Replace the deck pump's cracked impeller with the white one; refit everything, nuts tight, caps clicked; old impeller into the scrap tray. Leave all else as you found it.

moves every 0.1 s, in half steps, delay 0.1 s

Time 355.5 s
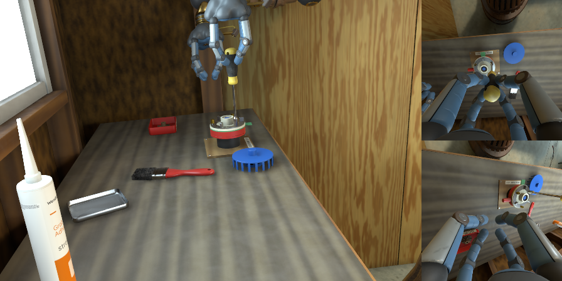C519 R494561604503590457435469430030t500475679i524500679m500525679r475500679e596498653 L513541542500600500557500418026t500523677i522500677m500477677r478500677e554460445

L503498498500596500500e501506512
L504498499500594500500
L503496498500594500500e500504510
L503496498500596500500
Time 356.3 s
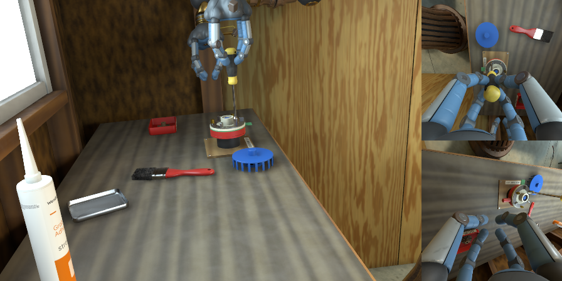C519 R494561604503590457435469430030t500475679i524500679m500525679r475500679e596498653 L513541542500600500424500435026t500523677i521500677m500477677r478500677e554461445

L503498498500596500500e500504510
L503498498500594500500
L503496498500594500500e500502507
L503496498500596500500
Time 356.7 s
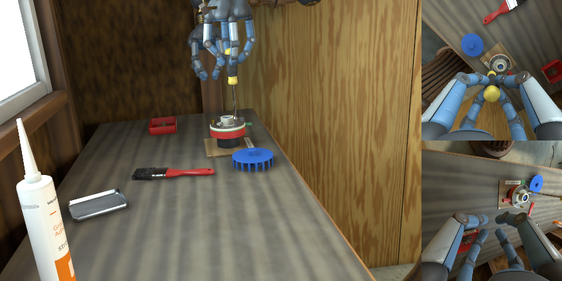C519 R494561604503590457435469430030t500475679i524500679m500525679r475500679e596498653 L513541541500600500400500502026t500523677i521499677m499477677r478501678e554461445

L503498498501596502500i482501490m502520489r519500490e499502508
L503498498501596502500t500490495i487501493m502515492r515500492
L503496498500594500500t500497499i496501498m501505498r505499498
L503496498500592500500t500501500i501501500m501500500r500499500e499504513
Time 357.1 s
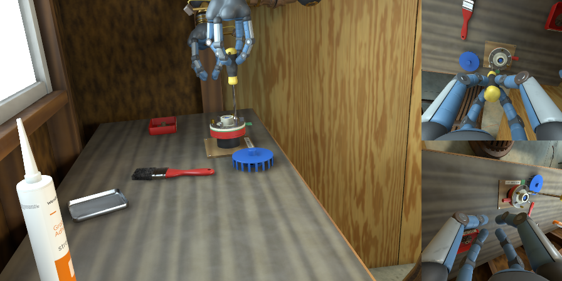C519 R494561603503590457435469430030t500475679i524500679m500525679r475500679e596498653 L513540541500600500426500568028t500524678i521498677m496476678r477502678e554462445

L504498499500566500500t500501500i502501500m502499500r500499500
L504498499500528500500t500501499i502503500m504498500r498498500
Lt500502499i502503499m503498499r498498499
Lt500503499i502503499m502497499r497498499
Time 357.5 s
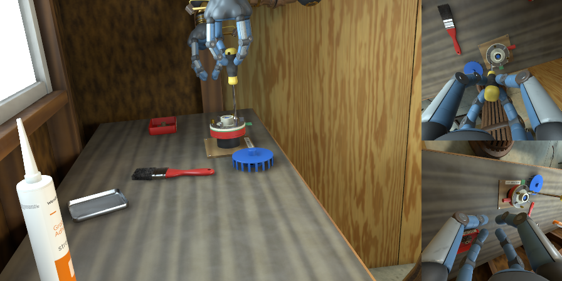C519 R494561604503590457435469430030t500475679i524500679m500525679r475500679e596498653 L513540542500600500449500586033t500526678i525498677m498474678r475502678e554462445

Lt500502500i502502500m500498500
L503498498501472502500m500499500r498499500
L503498498501432502500e499500508
L505498496500410500500t500501501i502500501m501499501r498499501
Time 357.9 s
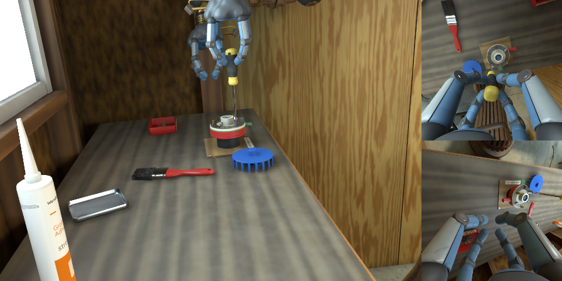C519 R494561604503590457435469430030t500475679i524500679m500525679r475500679e596498653 L513540542500600500436499577036t500528678i526500677m499472677r473501678e554462445

L503498498500404500500t500502501i503500501m501498501r498499501e499498513
L503498498500404500500i503500501m501498501r498499501
L503498498500406500500i503500501
L503498498500406500500r498500500e499502513
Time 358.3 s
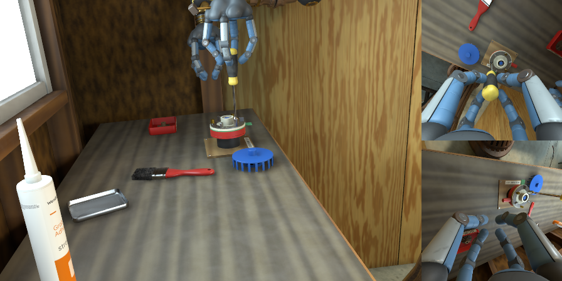C519 R494561604503590457435469430030t500475679i524500679m500525679r475500679e596498653 L513541542500600500400500506040t500530679i529500678m500470678r471500679e554462445

L503498498500404500500
L503498498500404500500r499500500e499500513
L503498498500406500500m500499500
L503496498500406500500e499502513
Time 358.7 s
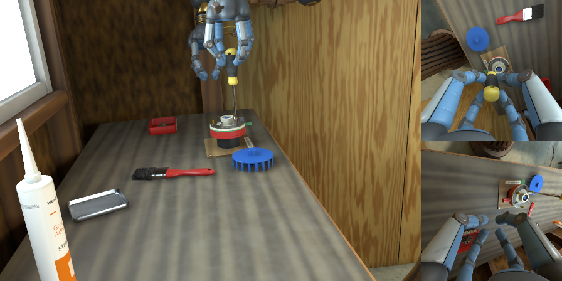C519 R494561604503590457435469430030t500475679i524500679m500525679r475500679e596498653 L513540541500600500421500438040t500530679i530500678m500470678r469500678e554461445

L503498498500404500500
L503498498500404500500e500502510
L504498499500406500500
L504498499500406500500e499500513
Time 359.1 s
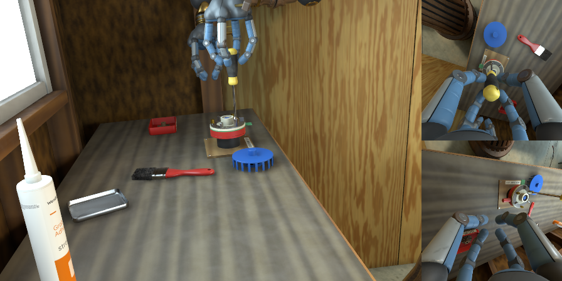C519 R494561604503590457435469430030t500475679i524500679m500525679r475500679e596498653 L513541541500600500474500403041t500530679i530500678m500469678r469500678e554461445

L503498498500406500500
L503498498500406500500e500500507
L503498498500404500500
Re493500498 L503498498500404500500e501498509
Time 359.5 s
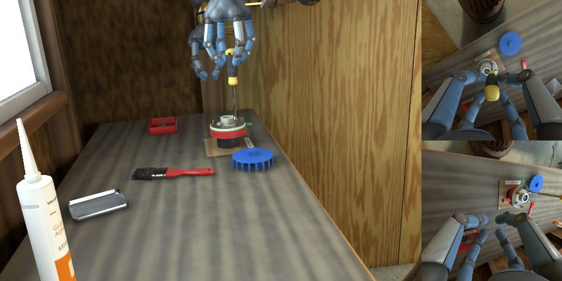C519 R494561604503590457435469430030t500475679i524500679m500525679r475500679e596498652 L513540542500600499553499415041t500530679i530500678m500469678r469500678e554460445

L503498498502406499500t500498500i499500500m500501500r501500500
L503496498500406500500t500496500i496500500m500504500r504500500e502498506
L503498498500406500500t500496500
L503498498500434500500t500496500i496500500m500504500r504500500
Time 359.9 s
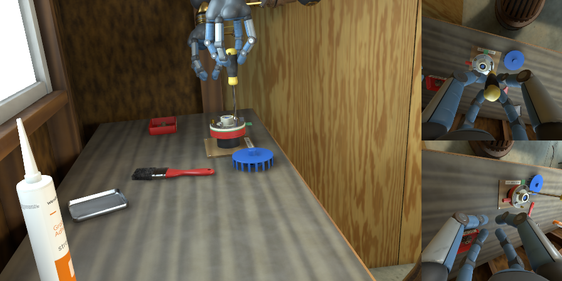C519 R494561604503590457435469430030t500475679i524500679m500525679r475500679e596498653 L513540542501600500596499471035t500527679i528500678m500472679r472500679e554460445

L503498498500474500500t500496500i496500500m500504500r504500500
Lt500499500i499500500m500502500r502500500
L503498498501500502500t500494497i491500496m500509496r509500496
Lt500487493i482500490m500519490r519500490
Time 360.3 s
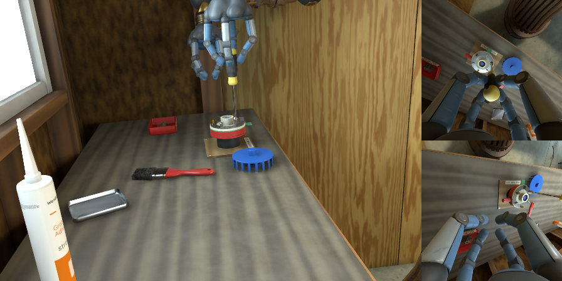C519 R494561604503590457435469430030t500475679i524500679m500525679r475500679e596498653 L513540542500600500599500483030t500524679i524500678m500475679r476500678e554460445

Lt500481489i474500484m500527483r526500484
Li476501486r523500486
L503498498500518500500i477501486m501525485e501498509
L503498498500540500500
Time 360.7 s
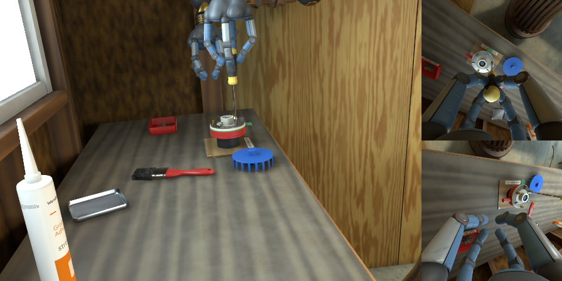C519 R494561604503590457435469430030t500475679i524500679m500525679r475500679e596498653 L513541541500600500597500478026t500522678i521499677m499477677r478500677e554459445

L503496498500552500500
L504496499500554500500i478502487r523498486
L503496498500556500500i479504487m505524485e501500512
L503496498500556500500i480505488m507524486r524495486
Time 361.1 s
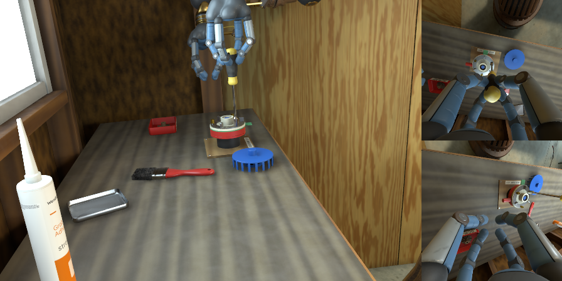C519 R494561604503590457435469430030t500475679i524500679m500525679r475500679e596498653 L513541542501600500581499441025t500522677i520496676m495477677r478504677e554460445

L502496499501556502500i480507488m509524486r524493486
L503496498501556502500
L502496496500556500500i480509488m510524486r524491486e501504512
L502496499500556500500
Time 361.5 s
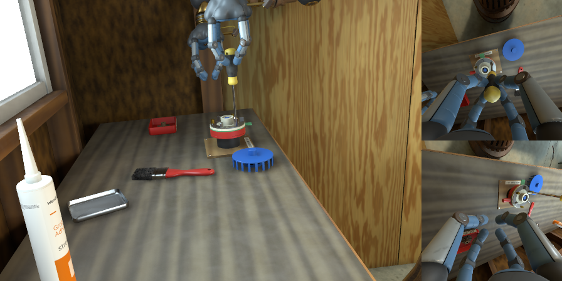C519 R494561603503590457435469430030t500475679i524500679m500525679r475500679e596498653 L513541541501600500555499416025t500522677i520496676m494477677r478504677e554461445

L502496499501546502500i480510487m512524485r524490485
L503496498501532502500t499483490i480511487r524489485e499502506
L503496498500524500500
L502496499500522500500t499483490i480513487m513524485r524488485
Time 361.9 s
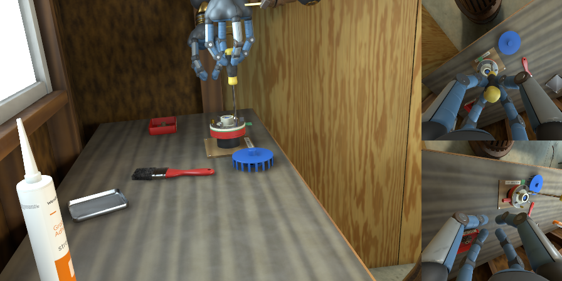C519 R494561603503590457435469430030t500475679i524500679m500525679r475500679e596498653 L513541541500600499527499404025t500522677i520496676m494477677r478504677e554461445

L502496499500522500500
L503496498500522500500t499483490i479514487m515524485r524486485
L503496498501522502500
L502496499501522502500t499483490i479515487m515524485r523485485e499498508
